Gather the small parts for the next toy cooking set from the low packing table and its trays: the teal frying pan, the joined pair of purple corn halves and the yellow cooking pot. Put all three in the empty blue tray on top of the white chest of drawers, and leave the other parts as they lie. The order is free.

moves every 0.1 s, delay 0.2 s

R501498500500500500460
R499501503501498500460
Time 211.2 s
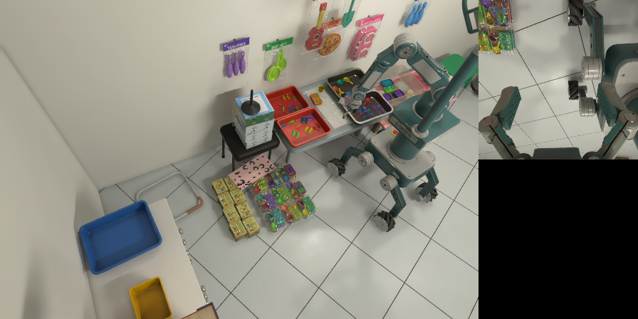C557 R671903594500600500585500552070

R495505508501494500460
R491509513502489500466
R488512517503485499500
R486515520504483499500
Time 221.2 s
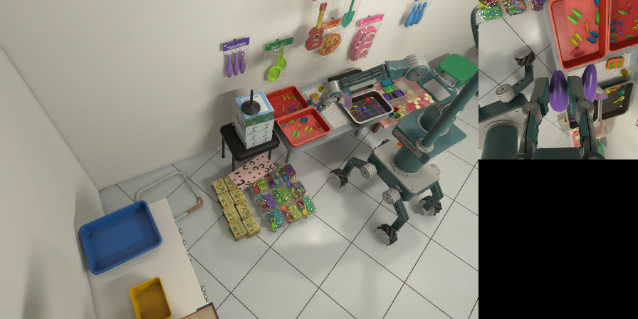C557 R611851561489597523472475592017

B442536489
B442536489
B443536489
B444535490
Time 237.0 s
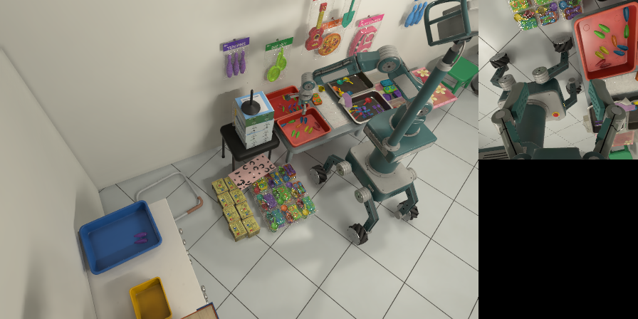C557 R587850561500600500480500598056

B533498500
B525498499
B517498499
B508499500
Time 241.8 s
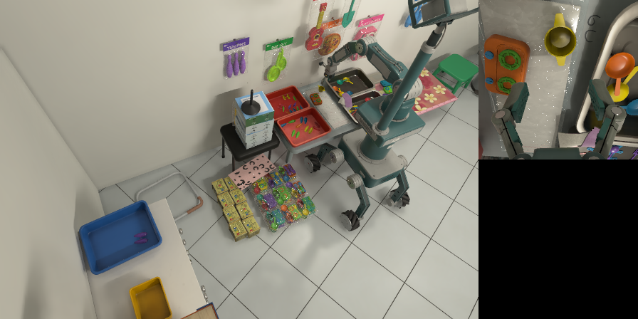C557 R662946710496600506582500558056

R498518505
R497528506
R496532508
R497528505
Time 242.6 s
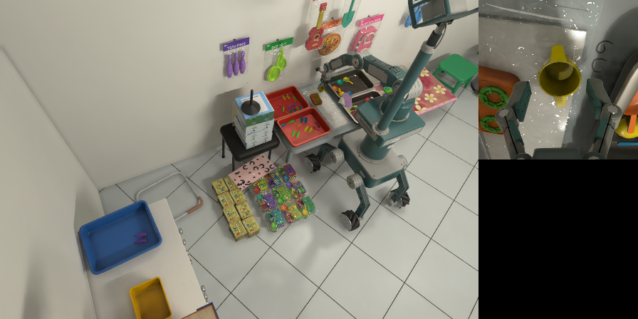C557 R660964714496600506582500557052

hold
hold
R501499499500500500484
hold
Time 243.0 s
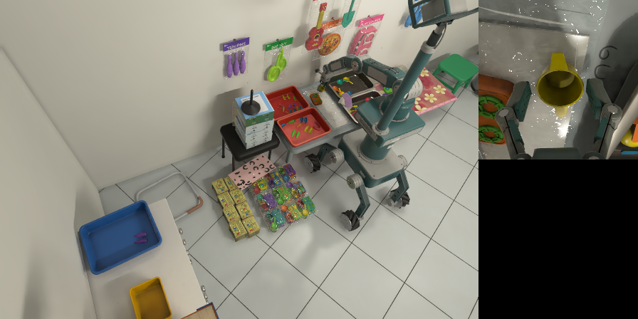C557 R660966714496600506582500557052

hold
R500498500
hold
hold
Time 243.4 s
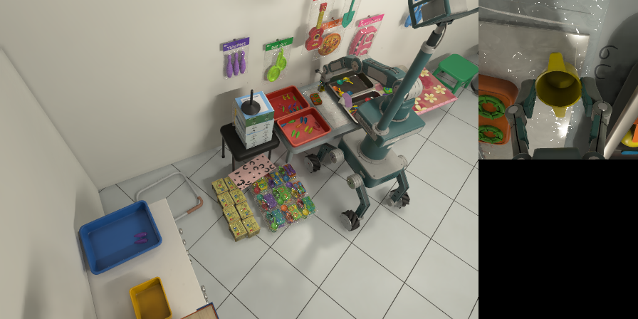C557 R660966714496600506582500557041

R501487499500500500493
R502474498500500500504
R502461498
R502453496
R499448494500499500500
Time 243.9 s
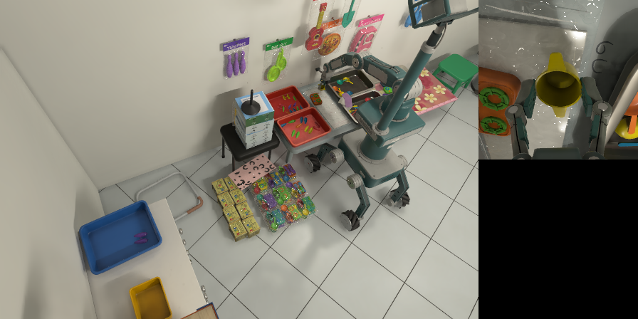C557 R660961714496600506582500557041

R494448489499498500500
R485453480499497500500
R477459473499495500500
R473464469500494500500
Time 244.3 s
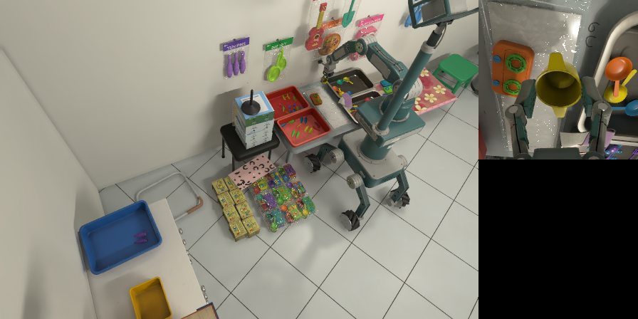C557 R659940711495600506581500558041

R471467467500494500500
R469469466499494500500
R469469466499494500500
R470469466500494500500
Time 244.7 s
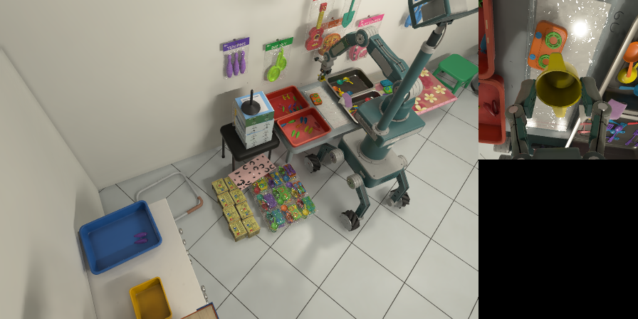C557 R648924698495600506576500565041

R470468466500494500500
R470468466499494500500
R471469466499494500500
R471469466500494500500
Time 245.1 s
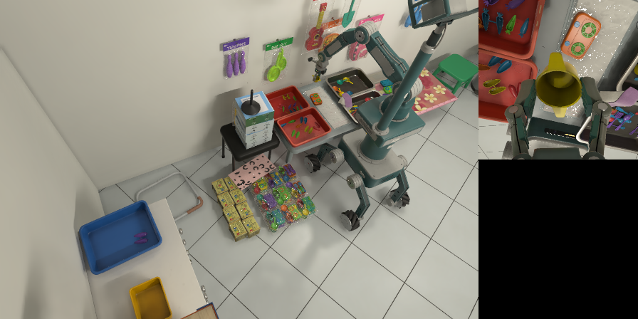C557 R634911682495600506570500571041

R470469466500494500500
R470469467499494500500
R471469467499494500500
R471468466500494501500
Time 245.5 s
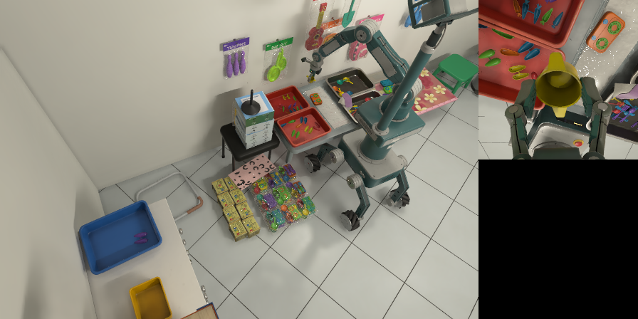C557 R621898667495600505563499578041

R470468466500494501500
R470469467499494500500
R471469467499494500500
R471468466500494500500
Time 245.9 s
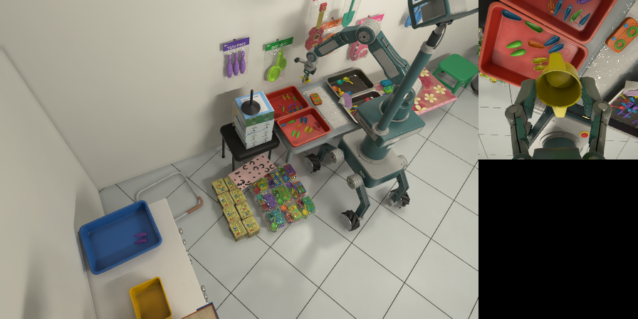C557 R609886654494600505557500582041

R471469466500494500500
R470469466500494500500
R471469466500494500500
R471468466500494501500
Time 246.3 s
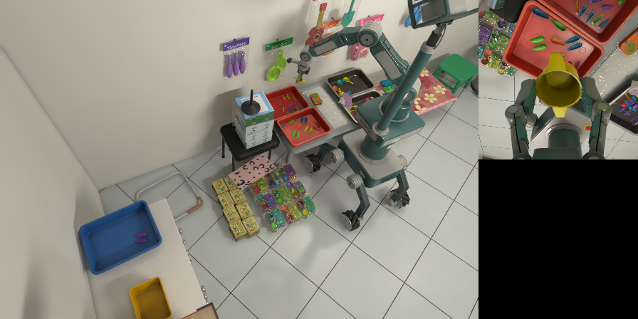C557 R593871637494600504548500588041

R471469467500494501500
R473471468499494500500
R476474471499495500500
R481479478500496500500
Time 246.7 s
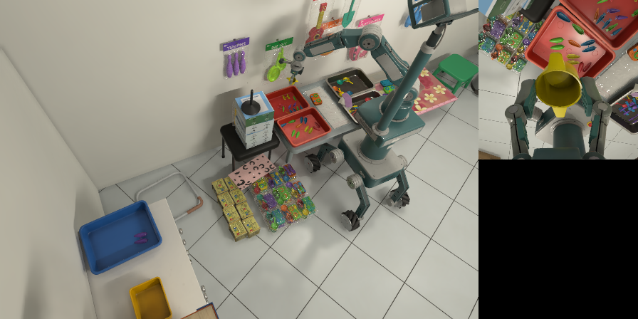C557 R580858622493600503539500592041

R488486485500497500500
R495492493
hold
R501498499
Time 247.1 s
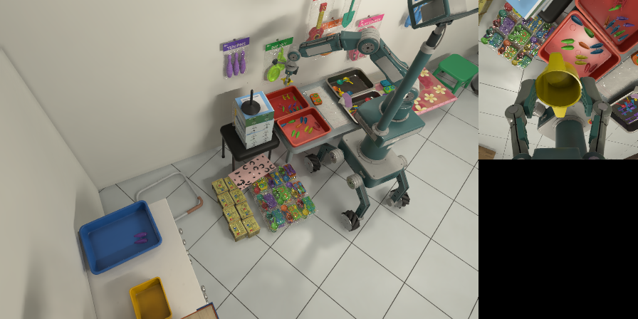C557 R571849612494600502533500594041

hold
hold
B496500500
B488501500
B479502500
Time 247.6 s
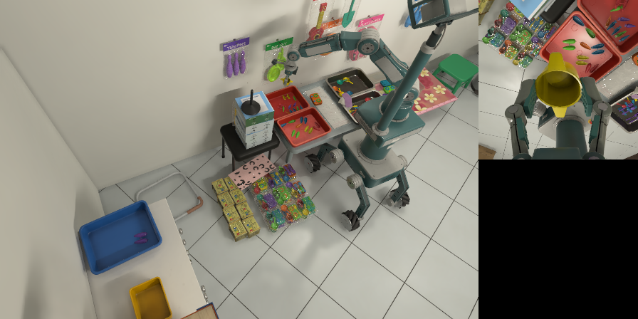C557 R570849612493600502533500594041

B471502500
B463502500
B456503500
B450504501
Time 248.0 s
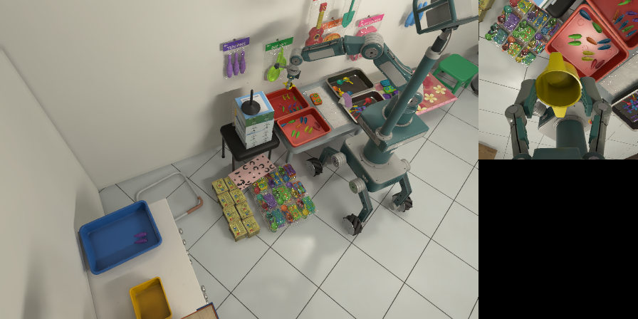C557 R574849602493600502533500594041

B445504501
B440504500
B436504500
B433505501
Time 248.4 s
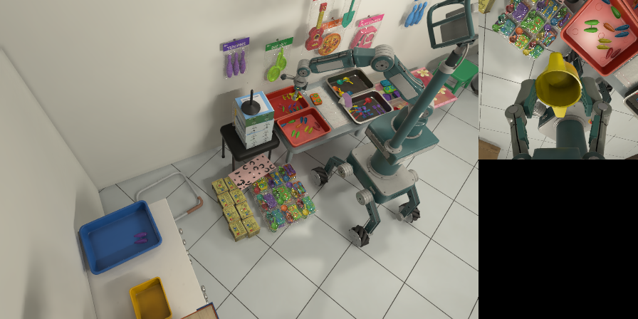C557 R581849583493600502533500594041

B432505501
B432505500
B432505500
B433504501
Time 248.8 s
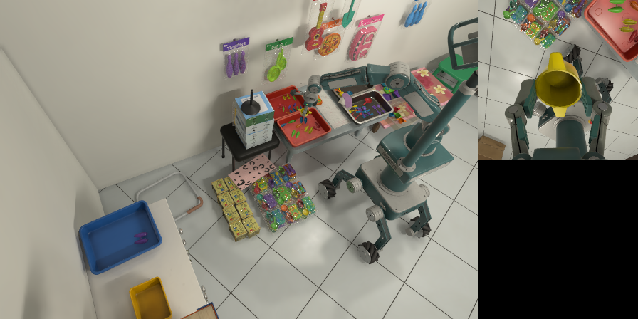C557 R592849552493600502533500594041

B436504501
R502498500 B440504501
B444504501
B449504500
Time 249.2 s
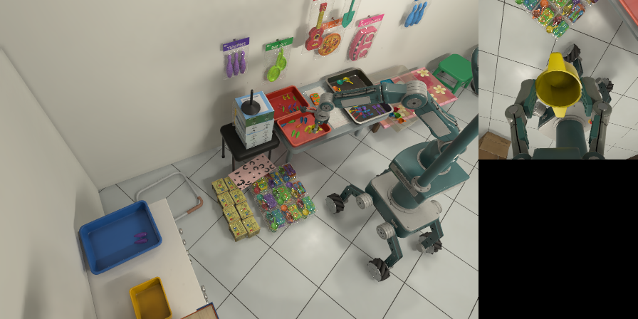C557 R602849524493600502533500595041

B456503500
B463503500
B470502500
B478502500
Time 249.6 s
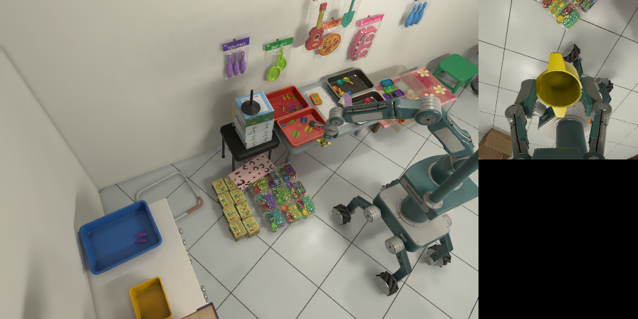C557 R610849503493600502532500595041

B487501501
hold
B500502500
B500507499
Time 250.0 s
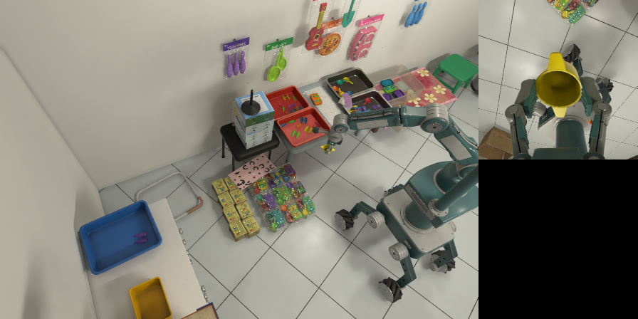C557 R612849495493600502532500595041

B500513499
B500518500
B500523500
B500528500
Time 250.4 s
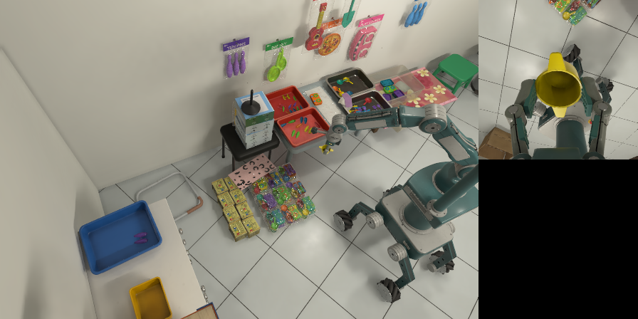C557 R609848494493600502532500595041

B500532499
B500536499
B500541499
B500545499
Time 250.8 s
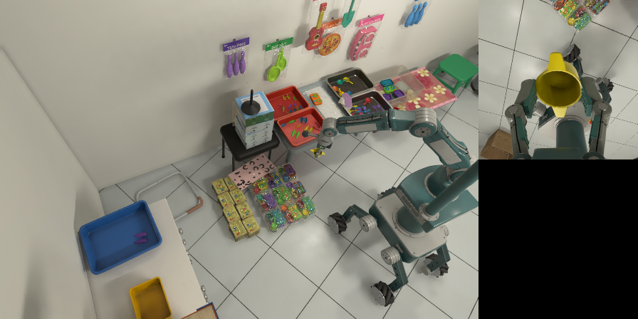C557 R599849490493600502533500595041

B500549500
B500552500
B500556499
B500559499
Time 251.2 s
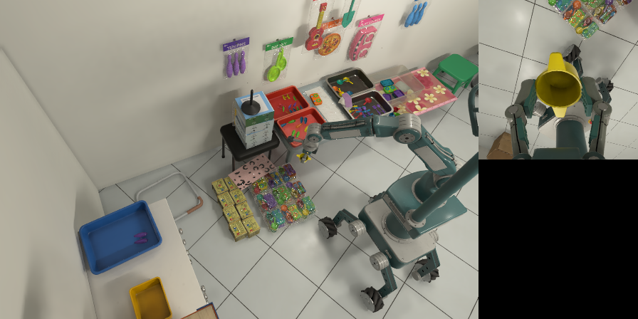C557 R579849481493600502533500595041

B500562499
B500565499
B500567499
B500569499
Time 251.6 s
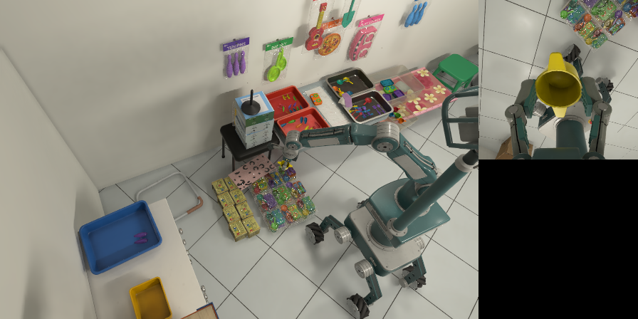C557 R554849470493600502533500594041

B500570499
B500571499
B500572499
B500573499
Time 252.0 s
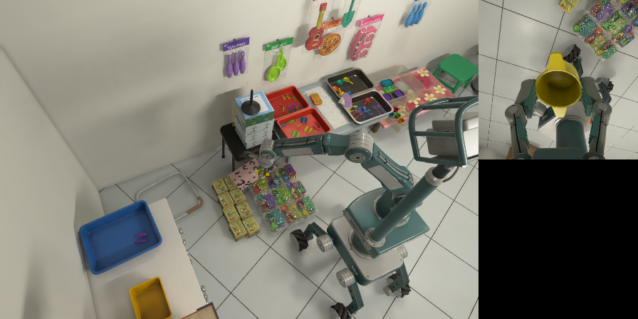C557 R526849458493600502533500594041

B500573499
B500573498
B500573498
B500572499
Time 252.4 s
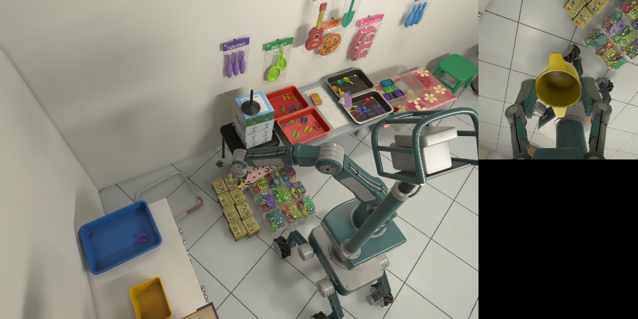C557 R496849446493600502534500594041

B500570499
B500568499
B500566499
B501564499
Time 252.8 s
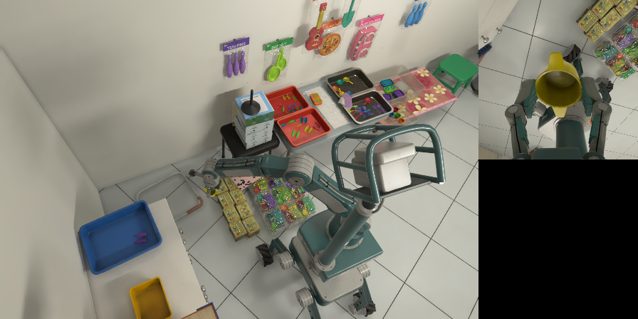C557 R467849434494600502534500594041

B501561499
B500559499
B499556499
B500552500
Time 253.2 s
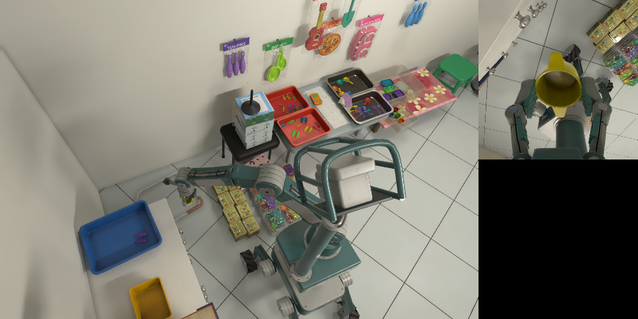C557 R444849425494600502534500594041

B500548500
B500544499
B500540499
B500535499
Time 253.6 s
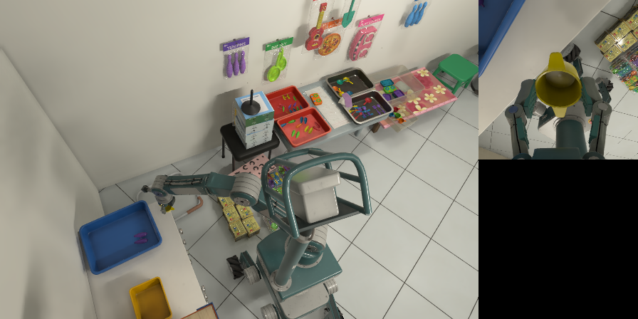C557 R421849414494600502534500594041

B500531500
B500526500
B500522499
B500517499
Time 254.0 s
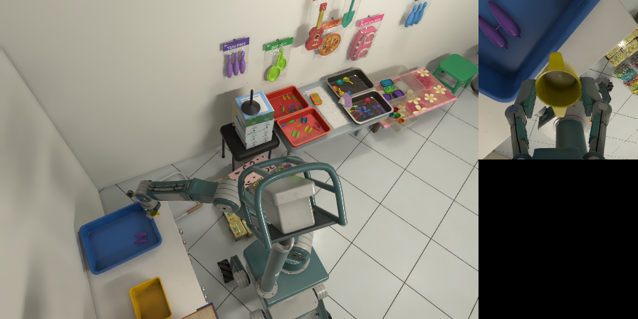C557 R407849409493600502535500594041

B500512500
B500506500
hold
hold
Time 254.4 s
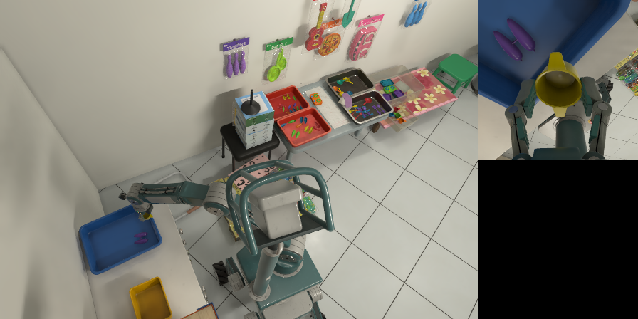C557 R401849407494600502535500594041

hold
hold
hold
R491500498
